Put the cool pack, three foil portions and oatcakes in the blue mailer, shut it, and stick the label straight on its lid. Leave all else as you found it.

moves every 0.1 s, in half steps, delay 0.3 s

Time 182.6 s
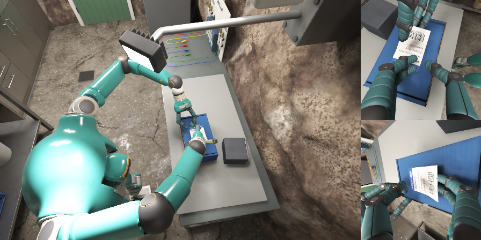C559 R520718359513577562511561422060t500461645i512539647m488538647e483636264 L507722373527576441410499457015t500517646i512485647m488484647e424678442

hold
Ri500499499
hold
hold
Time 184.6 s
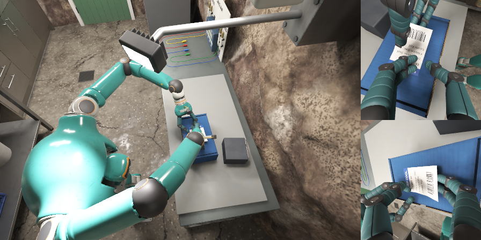C559 R520719359515585551513549414060t500461645i512539647m488538647e480633273 L508726371528577442410500457015t500517646i512485647m488485646e425680441

R500506498476500495500
R502504498483500498500
hold
hold
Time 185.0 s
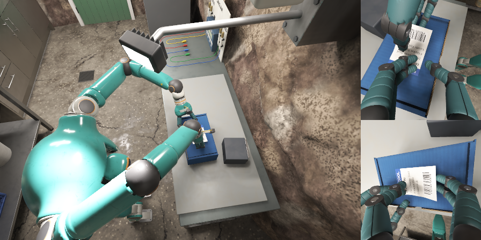C559 R520721359519594528514526405060t500461645i512538647m488538647e474632285 L508726371528577442410500457015t500517646i512485647m488485646e425680441

hold
R503498485502500500500 L500506500
R505496470506500501500 L500508500
R506496464509500502500 Lm500498501
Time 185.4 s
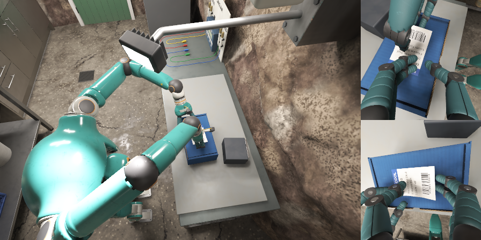C559 R520722359520595523514521403060t500461645i512538647m488538647e472633289 L508726371528577442410500457015t500517646i512485647m488485646e425680441

R505496468507500503500
R504498481
hold
Lm500497502
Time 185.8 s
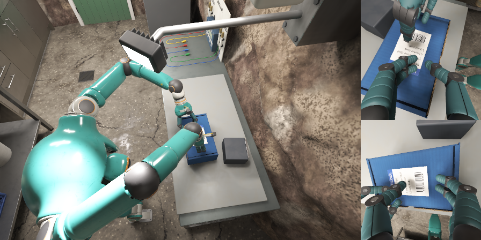C559 R521721353519594527514525404060t500461645i512538647m488538647e474630283 L508726371528577442410501456015t500517646i512485647m488485646e425680441

hold
R500498498502500500500
R503486485506500501500 Lm500496502
R507470468513500501500
R509456449521500503500e508468416
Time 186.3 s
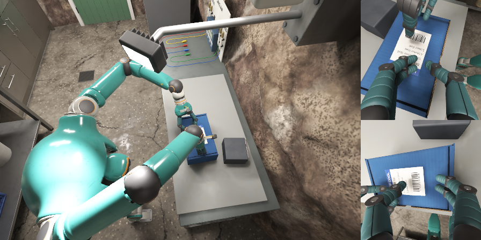C559 R521721351519594528514526404060t500461645i512538647m488538647e475629280 L508726371528577442410501456014t500517646i512485647m488485646e425680441

R505452433526500504500
R502456420528500506500
R498466412528500508500 L500508498m500495502
R499470414528500506500 L503508493
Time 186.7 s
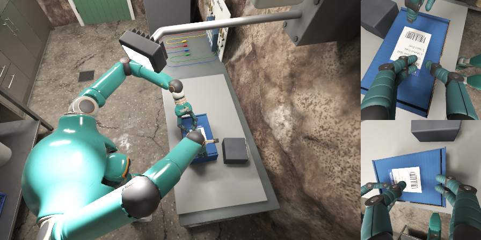C559 R522715345518591537514535407060t500461645i512538647m488538647e476624270 L508726371528577442410501457014t500517646i512485647m488485646e425680441

R498472420526500504500 L506508488
R498478439519498504500 L509508486
R498486457513498503500 L511508483
R501494479507500503500 L508508488
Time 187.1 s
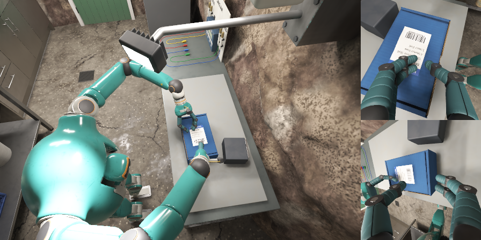C559 R522706328515582555512554416060t500461645i512538647m488538647e477623240 L508726371528577442410501456015t500517646i512485647m488485646e426680441

Lm500494502
hold
R500500502
Lm500494502
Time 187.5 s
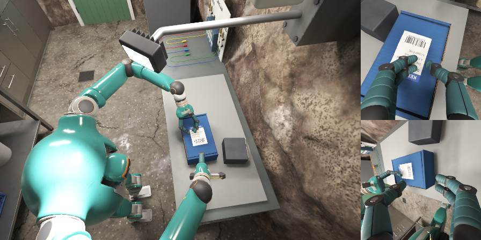C559 R522703318513576564511563423060t500461645i512538647m488538647e475628224 L510726368528577442410501457014t500517646i512485647m488485646e428680440

hold
hold
R502500502
hold
Lm500494502
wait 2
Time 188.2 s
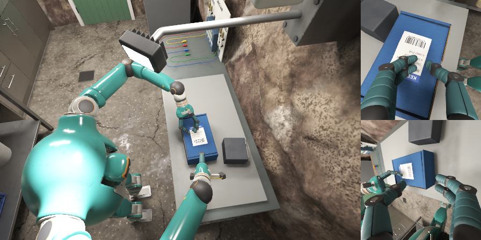C559 R522702318513576564511563423060t500461645i512538647m488538647e476628225 L510726368528577442410501457015t500517646i512485647m488485646e428681440

L503508497
L508508492
L515508484m500493503
L517508478
L519508475
L520508473
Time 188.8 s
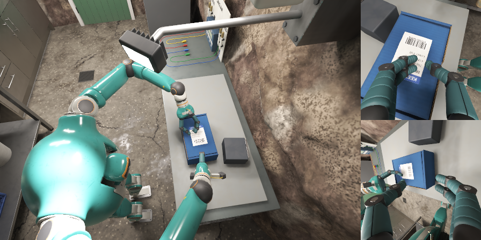C559 R522702318513576563511563423060t500461645i512538647m488538647e476628225 L511726367528577442410501457015t500517646i512485647m488485646e429681439

L520510471m500491504
L518510471m500490504
L512510471m500490504
L507510470
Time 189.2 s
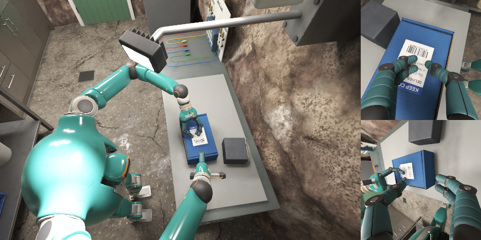C559 R522702318513576563511563423060t500461645i512538647m488538647e476628225 L514726363528577443410501456014t500517646i512485647m488487645e434682436

L505510470m500491503
L505512470
L505512470
L504512472m500495503
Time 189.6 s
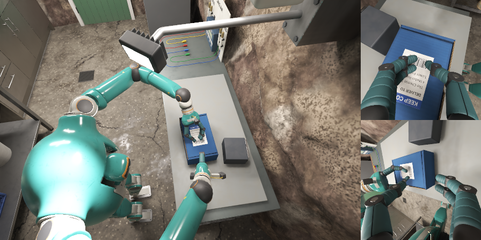C559 R522702318513576563511563423060t500461645i512538647m488538647e476628225 L517725357529577443410501456016t500517646i512485647m488483647e438683433

L502512475m500496502
L501512479m500497502
hold
Lm500499501
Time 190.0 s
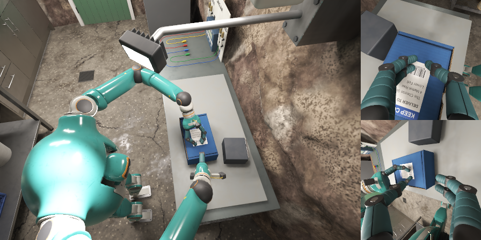C559 R522702318513576563511563423060t500461645i512538647m488538647e476628225 L518725351529577443410501456017t500517646i512485647m488481648e441683431

hold
Lm500500501
L500508498t500504500i500495500m500496501
L498490500t500512500i500487500m500487500
L494468510t500520500i500479500m500476499
L485452540t500524500i500476500m500473498
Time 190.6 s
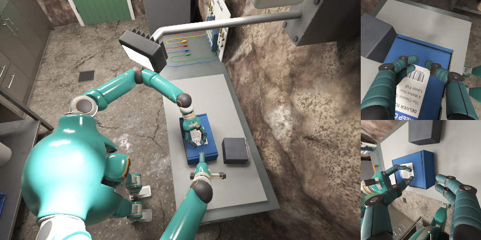C559 R522702318513576563511563423060t500461645i512538647m488538647e476628225 L518725350529577443410501456017t500517646i512485647m488481648e443684430

L470454575m500484499
L460464595m500494499
L460470602m500501500e426466546
L458472604e425464540
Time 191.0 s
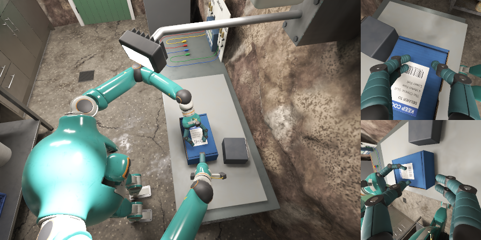C559 R522702318513576564511563423060t500461645i512538647m488538647e475628224 L517721351528577442410500457044t500530646i512471647m488467648e440680432

L458472602e426466533
L460472595e434470523
L465478588e442472517
L475482569
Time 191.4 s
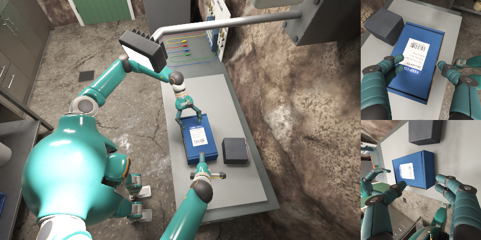C559 R522702318513576564511563423060t500461645i512538647m488538647e476628225 L508712375528577442410500456070t500544646i512458647m488456647e425673442

L482492545
L493492522
hold
hold
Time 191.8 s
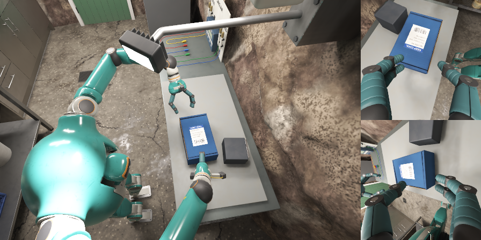C559 R522702318513576564511563423060t500461645i512538647m488538647e475628225 L500707393528577442410500456070t500544646i512458647m488457647e412667446

hold
L500502500
hold
L500502500
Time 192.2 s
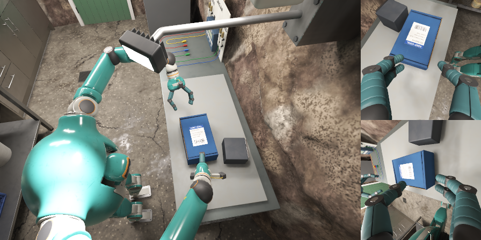C559 R522702318513576564511563423060t500461645i512538647m488538647e475628225 L499706396528577442410500456070t500544646i512458647m488457647e410666446

hold
hold
L500502500
hold
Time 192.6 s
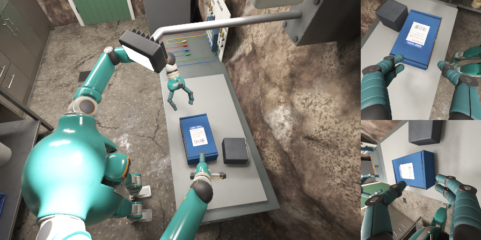C559 R522702318513576564511563423060t500461645i512538647m488538647e475628225 L499706396528577442410500456070t500544646i512458647m488457647e410666446

hold
hold
hold
hold
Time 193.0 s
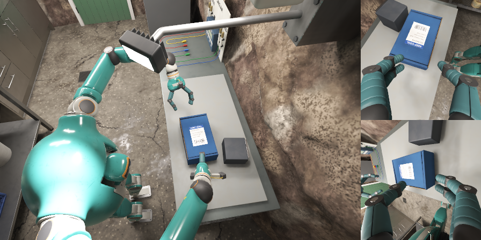C559 R522702318513576564511563423060t500461645i512538647m488538647e475628225 L499706396528577442410500456070t500544646i512458647m488457647e410666446

done
